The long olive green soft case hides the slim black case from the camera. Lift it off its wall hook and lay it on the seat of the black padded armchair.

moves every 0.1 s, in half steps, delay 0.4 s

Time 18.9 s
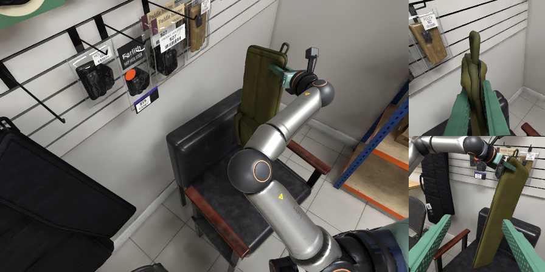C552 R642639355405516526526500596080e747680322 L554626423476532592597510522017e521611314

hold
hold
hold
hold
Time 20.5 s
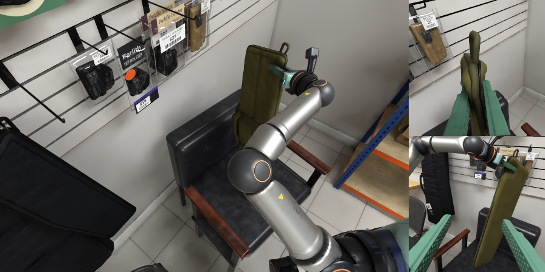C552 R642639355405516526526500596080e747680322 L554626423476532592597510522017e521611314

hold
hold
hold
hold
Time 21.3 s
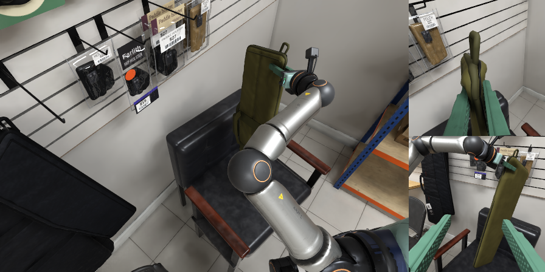C552 R642639355405516526526500596080e747680322 L554626423476532592597510522017e521611314

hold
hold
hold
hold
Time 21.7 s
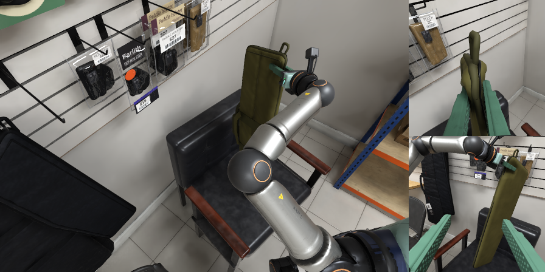C552 R642639355405516526526500596080e747680322 L554626423476532592597510522017e521611314

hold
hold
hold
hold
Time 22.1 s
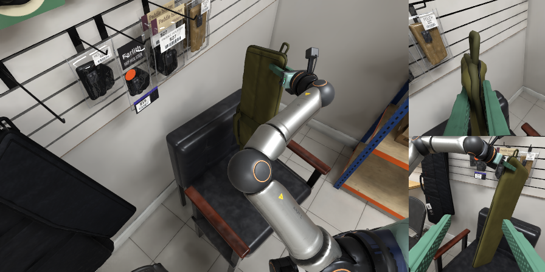C552 R642639355405516526526500596080e747680322 L554626423476532592597510522017e521611314

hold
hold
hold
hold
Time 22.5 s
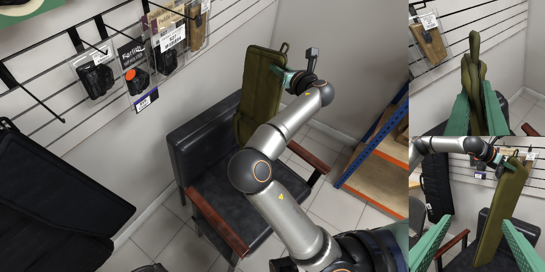C552 R642639355405516526526500596080e747680322 L554626423476532592597510522017e521611314

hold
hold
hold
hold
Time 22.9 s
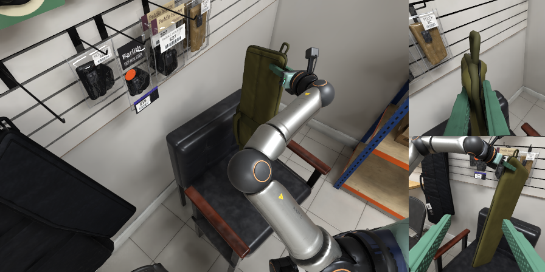C552 R642639355405516526526500596080e747680322 L554626423476532592597510522017e521611314

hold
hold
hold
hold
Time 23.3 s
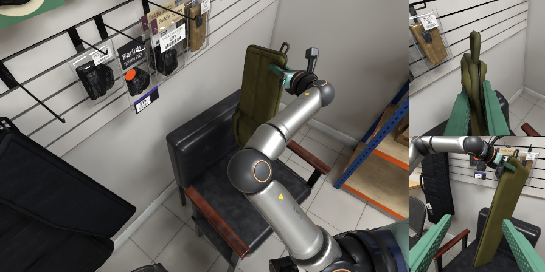C552 R642639355405516526526500596080e747680322 L554626423476532592597510522017e521611314

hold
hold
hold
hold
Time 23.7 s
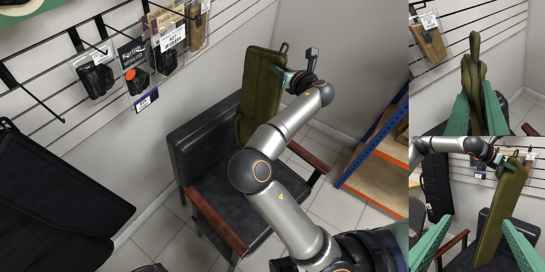C552 R642639355405516526526500596080e747680322 L554626423476532592597510522017e521611314

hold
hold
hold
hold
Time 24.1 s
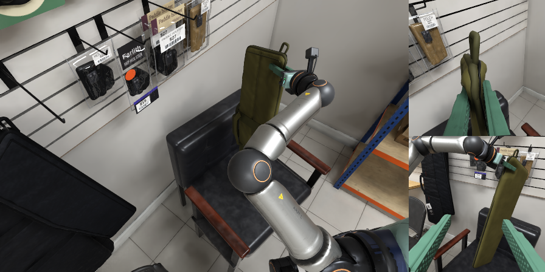C552 R642639355405516526526500596080e747680322 L554626423476532592597510522017e521611314

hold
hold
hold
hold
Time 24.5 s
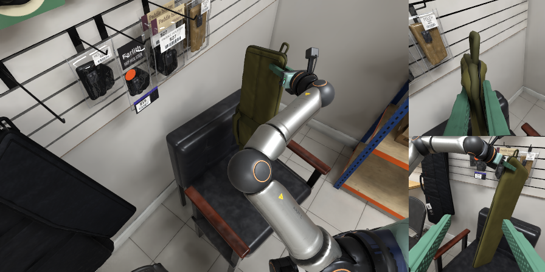C552 R642639355405516526526500596080e747680322 L554626423476532592597510522017e521611314

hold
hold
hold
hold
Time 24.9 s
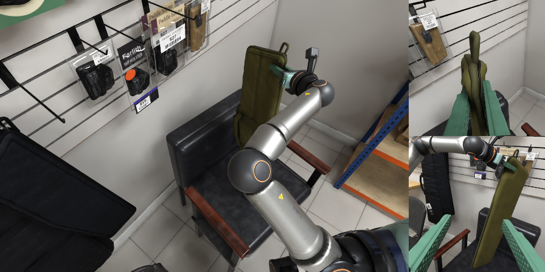C552 R642639355405516526526500596080e747680322 L554626423476532592597510522017e521611314

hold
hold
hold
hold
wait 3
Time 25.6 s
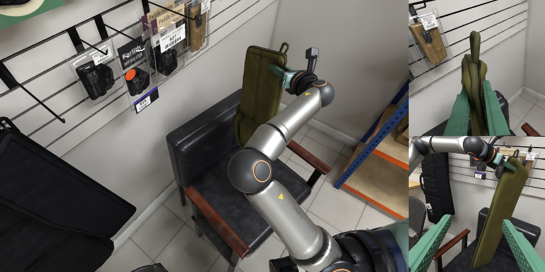C552 R642639355405516526526500596080e747680322 L554626423476532592597510522017e521611314

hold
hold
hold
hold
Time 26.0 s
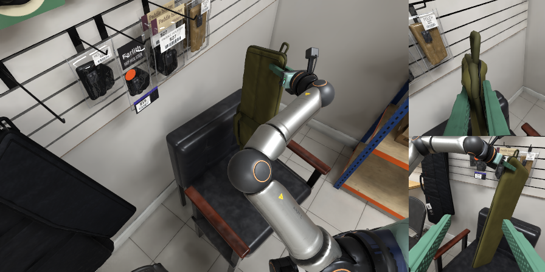C552 R642639355405516526526500596080e747680322 L554626423476532592597510522017e521611314

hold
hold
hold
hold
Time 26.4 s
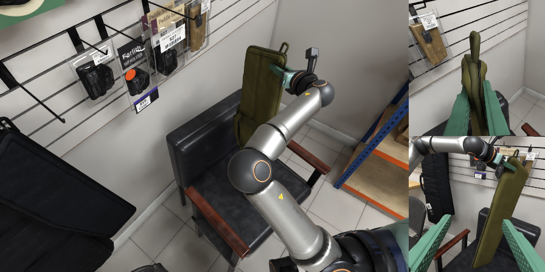C552 R642639355405516526526500596080e747680322 L554626423476532592597510522017e521611314

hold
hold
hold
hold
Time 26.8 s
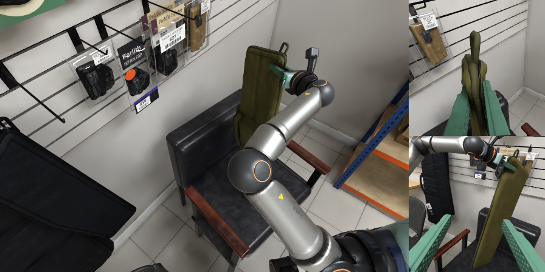C552 R642639355405516526526500596080e747680322 L554626423476532592597510522017e521611314

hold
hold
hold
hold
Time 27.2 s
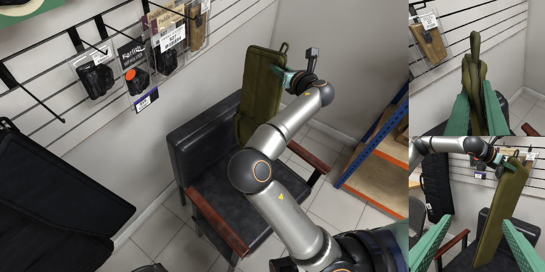C552 R642639355405516526526500596080e747680322 L554626423476532592597510522017e521611314

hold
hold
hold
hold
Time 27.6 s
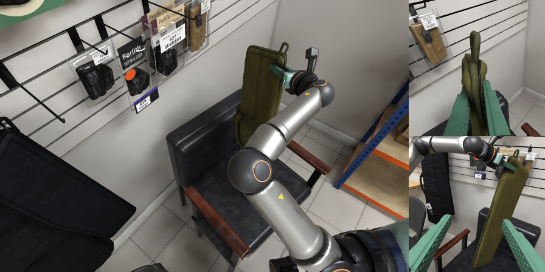C552 R642639355405516526526500596080e747680322 L554626423476532592597510522017e521611314

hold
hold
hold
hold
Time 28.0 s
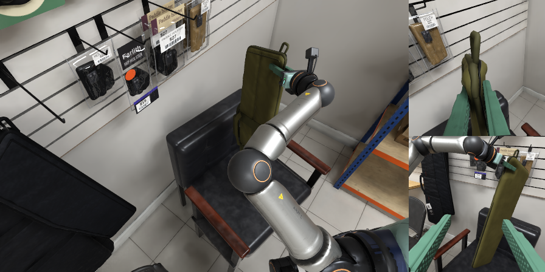C552 R642639355405516526526500596080e747680322 L554626423476532592597510522017e521611314

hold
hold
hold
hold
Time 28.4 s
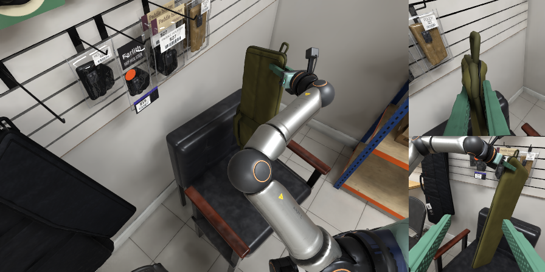C552 R642639355405516526526500596080e747680322 L554626423476532592597510522017e521611314

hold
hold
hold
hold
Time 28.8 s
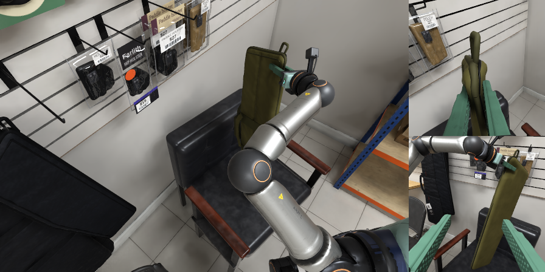C552 R642639355405516526526500596080e747680322 L554626423476532592597510522017e521611314

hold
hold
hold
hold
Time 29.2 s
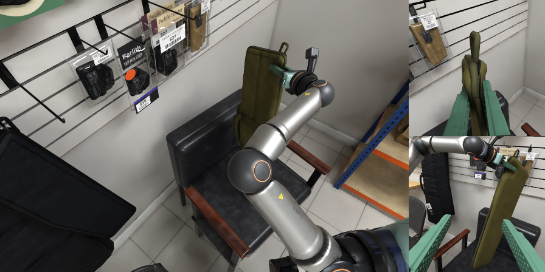C552 R642639355405516526526500596080e747680322 L554626423476532592597510522017e521611314

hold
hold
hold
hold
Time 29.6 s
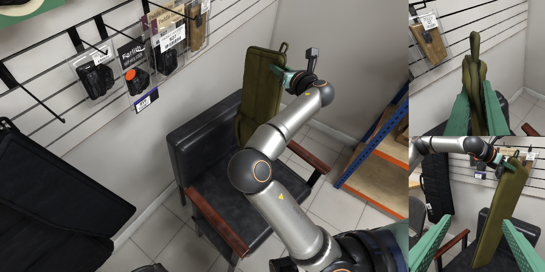C552 R642639355405516526526500596080e747680322 L554626423476532592597510522017e521611314

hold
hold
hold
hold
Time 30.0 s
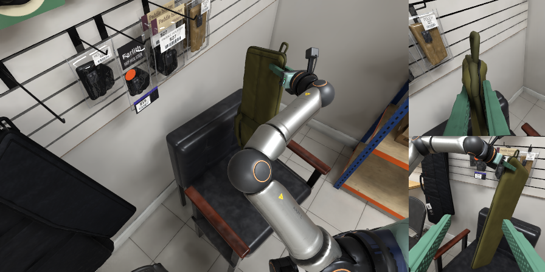C552 R642639355405516526526500596080e747680322 L554626423476532592597510522017e521611314

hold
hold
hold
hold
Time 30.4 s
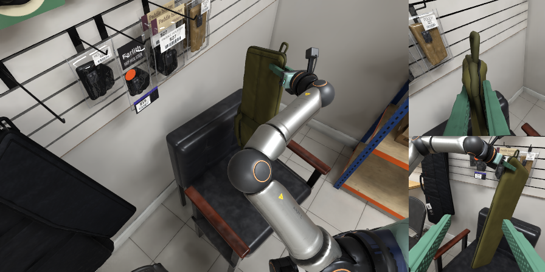C552 R642639355405516526526500596080e747680322 L554626423476532592597510522017e521611314

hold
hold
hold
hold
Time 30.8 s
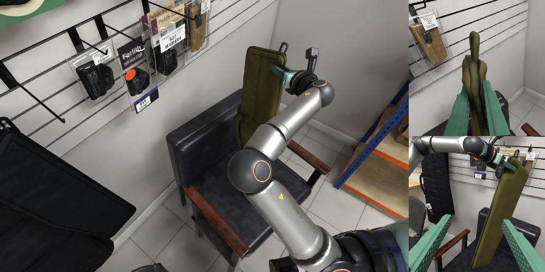C552 R642639355405516526526500596080e747680322 L554626423476532592597510522017e521611314

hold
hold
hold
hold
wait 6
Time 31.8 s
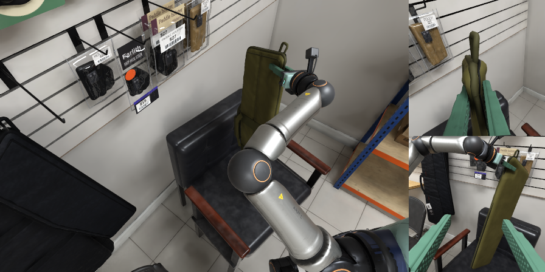C552 R642639355405516526526500596080e747680322 L554626423476532592597510522017e521611314

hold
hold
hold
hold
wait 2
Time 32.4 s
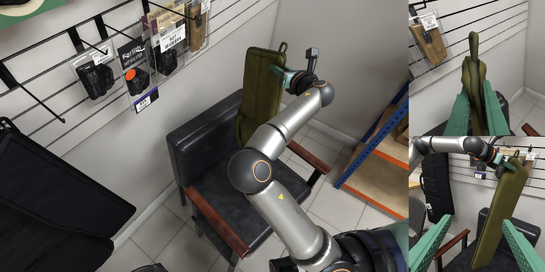C552 R642639355405516526526500596080e747680322 L554626423476531592597510522017e521611314

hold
L494504482498498502500
L485514466496496499500
L473526451494492499500
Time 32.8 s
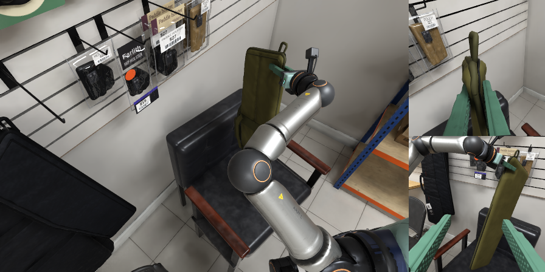C552 R642639355405516526526500596080e747680322 L554626423476532592597510522017e521611314

L466536440492488498500
L458544430493486496500
L449548422493486494500e454534458
L442544425495486493500
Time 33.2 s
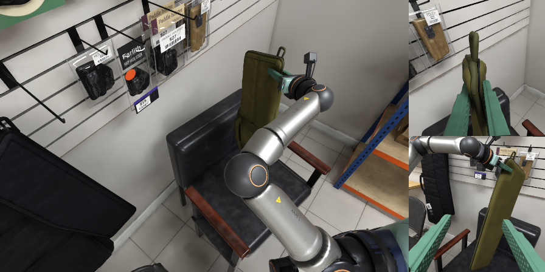C552 R642639355405516526526500596080e747680322 L551629418474533591597510524017e519611312

L436550427496484489500
L433552431499486487500
L432548435503486484500
L430546436506486483500
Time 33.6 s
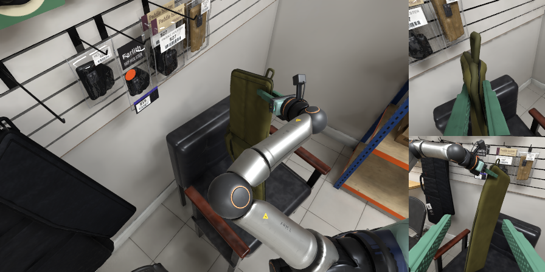C552 R642639355405516526526499596080e747680322 L541639403467538587594507533017e511616304

L433544441508488481500
L430548442506488479500
L428552446503486476500
L431554449499486473500
